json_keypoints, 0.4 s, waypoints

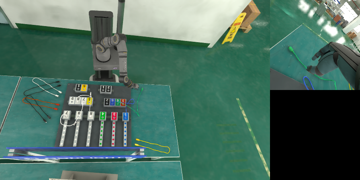R 445 265 142, -9 8 -99, 27 96 5, 11, tips 12 23 104, 13 56 105, 5 37 62. Base. Camera 1074 -12 1366, -44 20 -88, 14 98 15
{"arm": {"points": [456.1, 255.6, 261.0, 440.7, 249.7, 141.2, 449.1, 279.7, 142.7], "thumb": [12.4, 22.8, 104.0], "index": [12.8, 56.4, 105.5], "middle": [5.2, 36.9, 61.8]}, "base": [0.0, 0.0, 0.000]}

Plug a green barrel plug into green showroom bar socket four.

{"arm": {"points": [488.1, 330.1, 236.0, 420.6, 340.7, 136.0, 431.4, 370.7, 137.0], "thumb": [12.5, 22.6, 104.1], "index": [12.7, 56.1, 105.4], "middle": [5.1, 37.0, 62.0]}, "base": [-0.1, 0.0, 0.000]}
